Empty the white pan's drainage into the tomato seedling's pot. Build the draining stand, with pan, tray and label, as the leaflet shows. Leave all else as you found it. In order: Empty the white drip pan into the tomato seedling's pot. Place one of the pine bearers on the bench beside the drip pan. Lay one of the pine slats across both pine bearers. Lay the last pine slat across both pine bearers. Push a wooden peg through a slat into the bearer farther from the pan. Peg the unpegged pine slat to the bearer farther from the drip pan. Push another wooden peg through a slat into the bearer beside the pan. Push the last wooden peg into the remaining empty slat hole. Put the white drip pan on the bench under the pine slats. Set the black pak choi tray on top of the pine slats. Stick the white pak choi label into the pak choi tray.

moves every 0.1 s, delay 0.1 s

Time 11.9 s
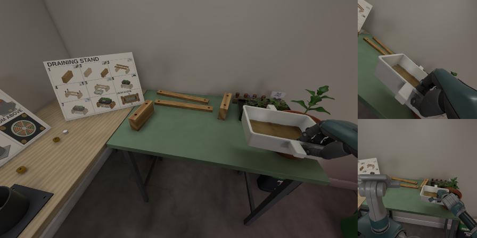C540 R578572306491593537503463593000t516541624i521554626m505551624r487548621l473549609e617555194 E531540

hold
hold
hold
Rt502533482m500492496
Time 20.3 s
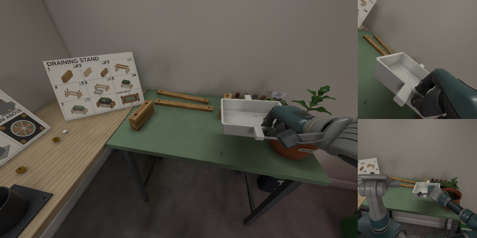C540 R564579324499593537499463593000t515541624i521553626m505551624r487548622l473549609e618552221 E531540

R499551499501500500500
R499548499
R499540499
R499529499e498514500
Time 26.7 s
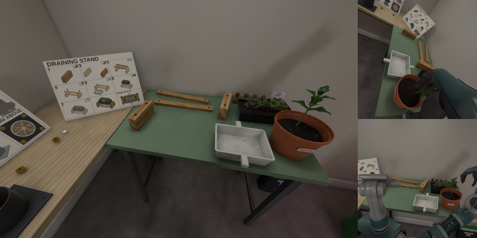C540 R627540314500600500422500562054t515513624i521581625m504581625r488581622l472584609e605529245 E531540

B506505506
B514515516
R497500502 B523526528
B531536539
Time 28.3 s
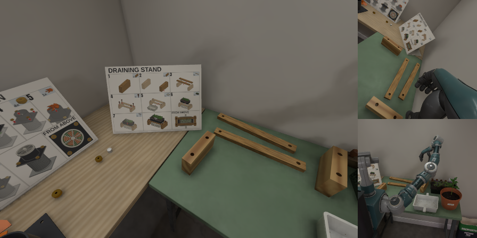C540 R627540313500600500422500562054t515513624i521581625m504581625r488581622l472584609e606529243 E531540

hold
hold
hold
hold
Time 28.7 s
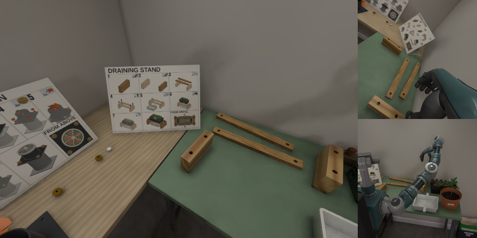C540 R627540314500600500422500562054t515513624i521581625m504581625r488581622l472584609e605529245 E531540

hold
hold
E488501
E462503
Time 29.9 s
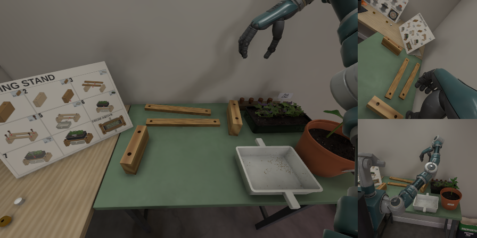C543 R559539371500600500400500509054t515513624i521581625m504581625r488581622l472584609e579528301 E498543

hold
hold
hold
R498509498
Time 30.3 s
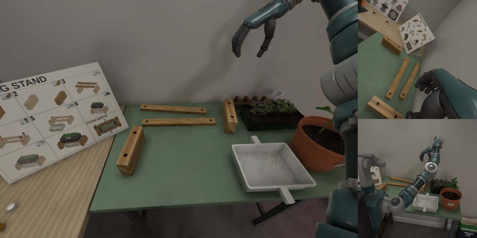C543 R556539372500600500400500507054t515513624i521581625m504581625r488581622l472584609e577528303 E497543

R499521498
R500537498
R501547498
R500554498e525530491
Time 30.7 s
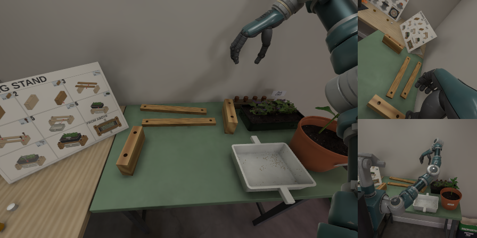C543 R556547372500600500400500507054t515513624i521581625m504581625r488581622l472584609e583533301 E497543

R500555498
R500555498
R500555498
R500555498501500500500
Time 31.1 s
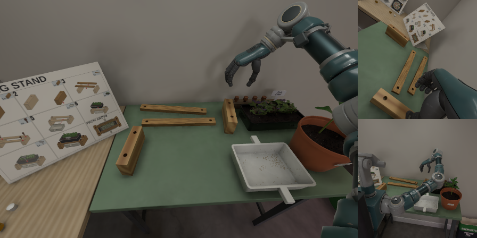C543 R557569372500600499400500507054t515513624i521581625m504581625r488581622l472584609e592545298 E497543

R500552498e510521493
R500541498
R499528498
R499514498
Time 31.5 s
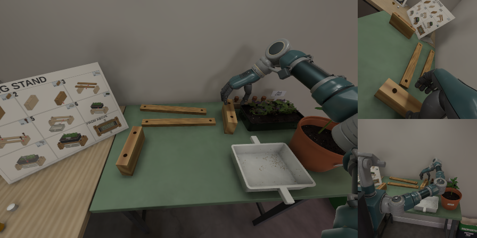C543 R557591372500600500400500507054t515513624i521581625m504581625r488581622l472584609e597554295 E497543

R499504499
hold
R499499499
hold
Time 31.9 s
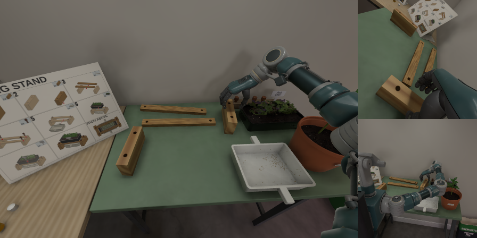C543 R557595372500600500400500507054t515513624i521581625m504581625r488581622l472584609e597556295 E497543

hold
hold
R500498499
hold
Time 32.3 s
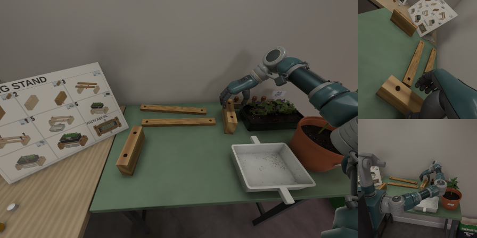C543 R557595372500600500400500507054t515513624i521581625m504581625r488581622l472584609e597556295 E497543

hold
hold
R497505498
R495511497
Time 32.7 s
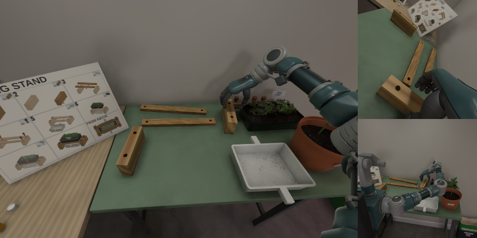C543 R557594372500600500400500507054t515513624i521581625m504581625r488581622l472584609e597556295 E497543

R495516497
R497517498
R498517499
R499515499
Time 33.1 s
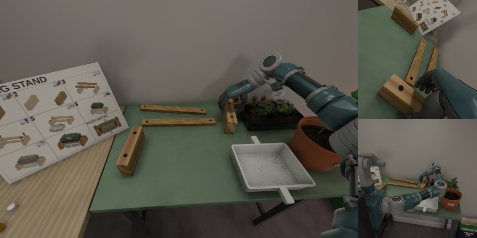C543 R556600371500600500400500507054t515513624i521581625m504581625r488581622l472584609e598559294 E497543

R499509498
hold
hold
hold
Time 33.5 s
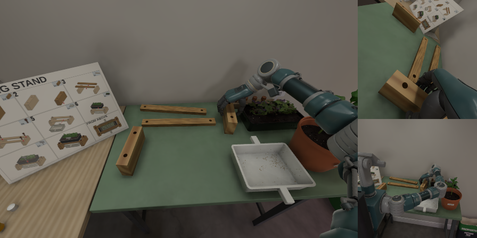C543 R556604371500600500400500507054t515513624i521581625m504581625r488581622l472584609e598561294 E497543

Rt500507500i500494500m500494500r500494500l500495500
Rt500512500i500489500m500489500r500489500l500490500
Rt500512500i500488500m500488500r500488500l500489500
Rt500503500i500499500m500499500r500495500l500494500
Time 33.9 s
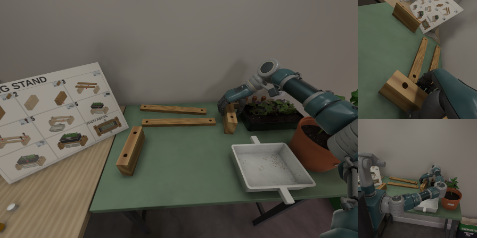C543 R556604371500600500400500507042t515518624i521576625m504576626r488576622l472578610e598561294 E497543

Rt500508498i500497499m500500499r500498500l500497500
Rt501517496i500493498m500498498r500497499
Rt501520495i500490498m500496498r500496499
Rm500496499
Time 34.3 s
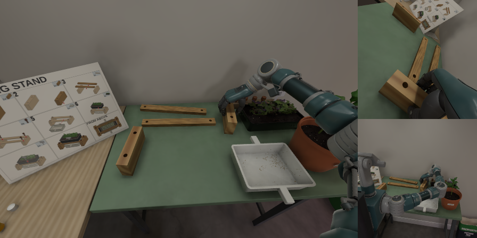C543 R556604371500600500400500507034t516523624i521573625m504572625r488570622l472572610e598561294 E497543

Rt501520495i500488498m500494499l500498500
hold
hold
Rr500496499
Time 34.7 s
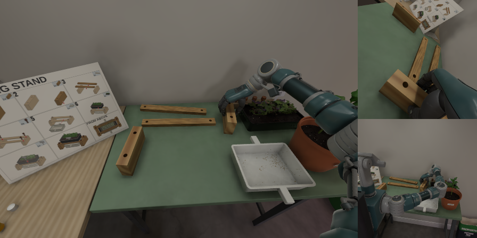C543 R556604371500600500400500507033t516524624i521572625m504571625r487570622l472570610e598561294 E497543

hold
R499494499
R498485498
R495474492
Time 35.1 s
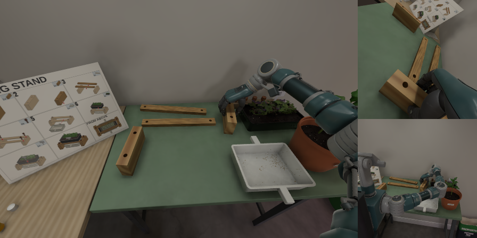C543 R556604371500600500400500507033t516524624i521572625m504571625r487570622l472570610e598561294 E497543

R490466481500499500500
R485466469500498500500e514485484
R479470460500498500500
R476477454500498500500
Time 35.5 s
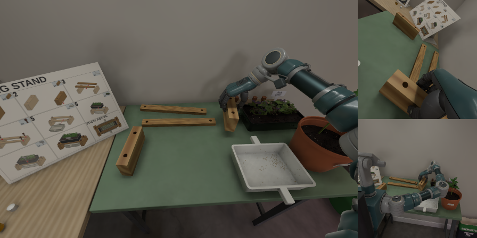C543 R552592364500600500400500506033t516524624i521572625m504571625r487570622l472570610e601556290 E497543

R475483451500498500500
R475491450500497500500
R474499449
R474507450500498501500t499520495r501496499e513502479
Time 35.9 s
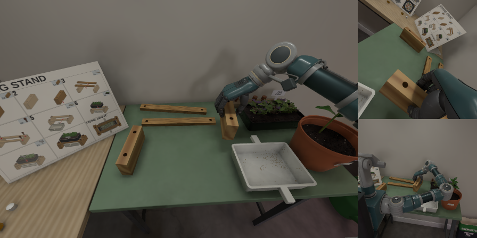C543 R543585345501600501400501503033t516524624i521572625m504571625r487570622l472570610e609554281 E497543

R475514451499498501500e513502478
R477521454499497501500
R480527460
R485528472500498500500
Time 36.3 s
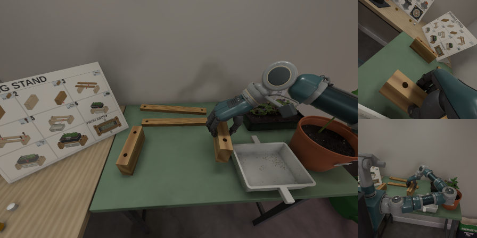C543 R533591325500600500400500499033t515524624i521572625m504571625r488570622l472570610e614555273 E497543

R492526485
R497519494
R499509498
hold
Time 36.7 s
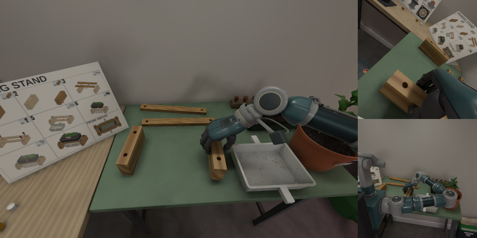C543 R530602318500600500400500498033t515524624i521572625m504571625r488570622l472570610e615558270 E497543

hold
R499499499500501500500
R499501498499501500500
R500503498499501500500
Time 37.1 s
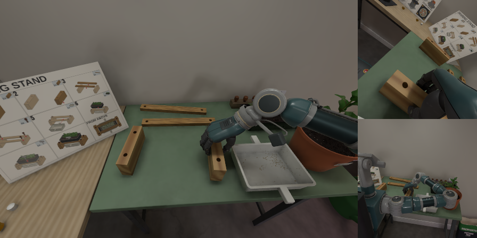C543 R530602318500600500400500498033t515524624i521572625m504571625r488570622l472570610e615558270 E497543

R499505498499501499500
hold
hold
hold
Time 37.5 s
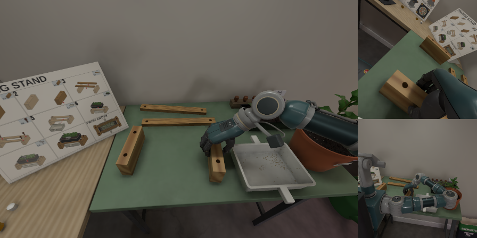C543 R530604317501600498400501500033t515524624i521572625m504571625r488570622l472570610e615559270 E497543

R500500499
R500501499
hold
hold
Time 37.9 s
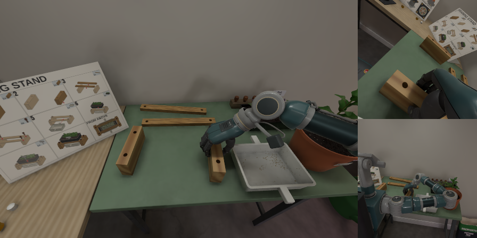C543 R530604317501600499400501500033t515523624i521572625m504571625r488570622l472570610e615559270 E497543

Rt500515496i500492498m501497499r500498499
Rt500505499i500497500m500499500r500499500
Rt500499500i500501500m500501500r500501500l500501500
R499499499t500499500i500502500r500501500l500502500
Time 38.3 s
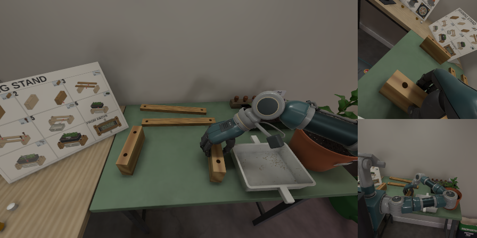C543 R530604318501600498400501500034t515523624i521572625m504571625r488570622l472570610e615559270 E497543

Rt500499500i500502500m500502500r500502500l500503500
Rt500498500i500502500m500503500r500503500l500503500
Rt500494500i500505500m500506500r500507500l500507500
Ri500504500m500504500l500508500
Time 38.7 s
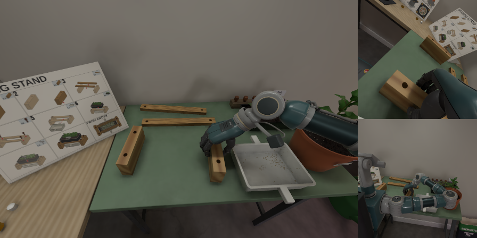C543 R530604317501600498400501500038t515520624i521574625m504573625r488572622l472572610e615559270 E497543

R499500499t500497500
R499496499t500497500i500502500m500503500r500504500l500505500
R499487499t500497500i500503500m500504500r500504500l500504500
R496477503500503500500i500503500
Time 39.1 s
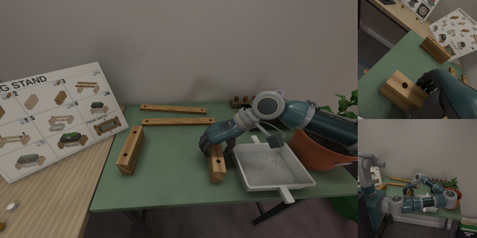C543 R530604317501600498400501500048t515515624i521578625m504578625r488578622l472581610e615559270 E497543

R493471508500507500500
R489472514500512500500t500499500
R486479519500516500500e495491511
R484486522501518501500e493490512
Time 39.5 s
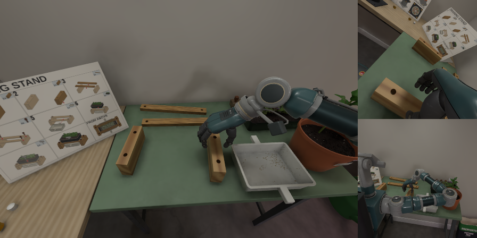C543 R528594321501600498400501509053t515513624i521581625m504581625r488581622l472584610e614556273 E497543

R483490522501519500500
R483491522501519500500
R483491523500519500500
R484493523501519500500
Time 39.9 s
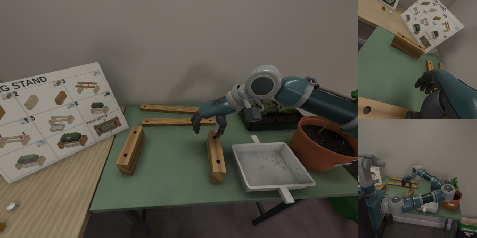C543 R521589330500600499406501534054t515513624i521581625m504581625r488581622l472584610e610553279 E497543

R484495522501519500500
R484496522501519500500
R484498522501519500500
R483501522501519500500
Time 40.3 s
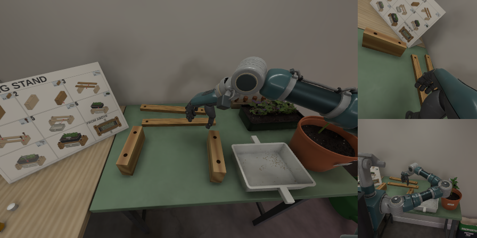C543 R515587340500600499419500558054t515513624i521581625m504581625r488581622l472584610e605550286 E497543

R483504522501520500500e483493518
R483506522500520500500e482492518
R484507521500519500500
R484509522501519500500
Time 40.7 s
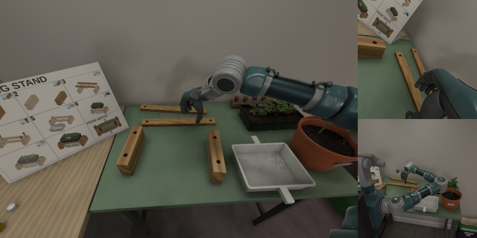C543 R509589349499600499438500578054t515513624i521581625m504581625r488581622l472584610e598547294 E497543

R484511522501519499500
R483513522501519499500
R483513522501519500500
R484514521501519500500
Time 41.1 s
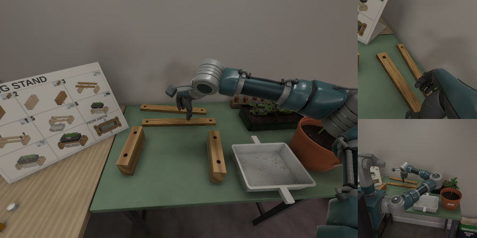C543 R502593359500600500461500592054t515513624i521581625m504581625r488581622l472584610e588547302 E497543

R485517521500518500500
R487520517500515500500e473504515
R492522510501509500500
R497518503
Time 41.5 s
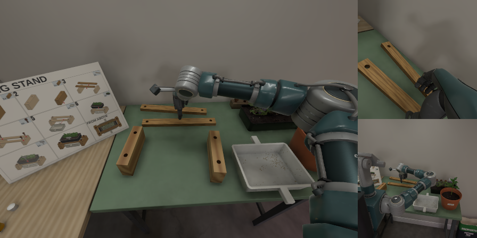C543 R497600367500600499485501599054t515513624i521581625m504581625r488581622l472584610e576548309 E497543

R499510499500501500500
hold
R499499499
hold
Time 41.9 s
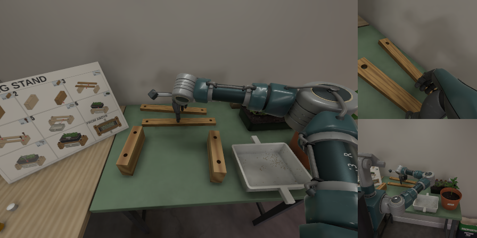C543 R496605368500600500489500599054t515513624i521581625m504581625r488581622l472584610e575550310 E497543

R500502499
R500507499
R501512498
R501515499
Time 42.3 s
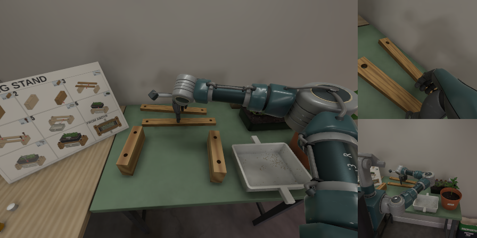C543 R496606369500600500489500599054t515513624i521581625m504581625r488581622l472584610e575551310 E497543

R500516499
R499515499
R498511498
hold
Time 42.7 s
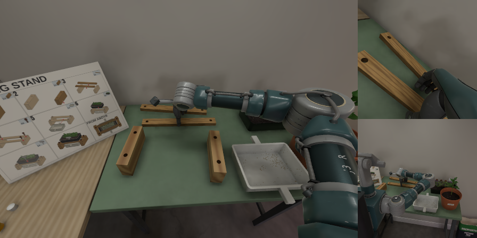C543 R496612369500600500489500599054t515513624i521581625m504581625r488581622l472584610e575554310 E497543

hold
hold
R500500499
R500502499
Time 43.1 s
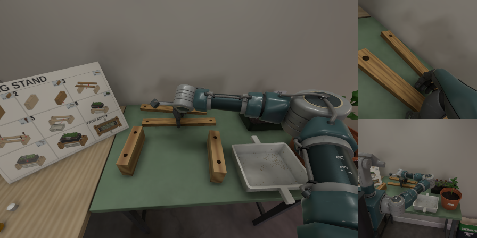C543 R496614368500600500489500599054t515513624i521581625m504581625r488581622l472584610e575555310 E497543

R500504499
R499505499
R499505500
R499505499
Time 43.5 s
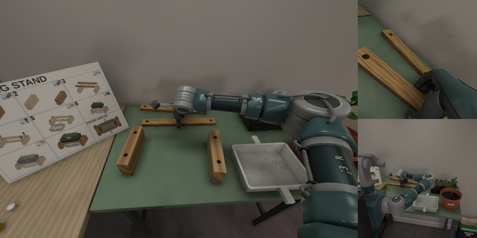C543 R496615368500600500489500599054t515513624i521581625m504581625r488581622l472584610e575556310 E497543

R499504499
R499499499
hold
hold
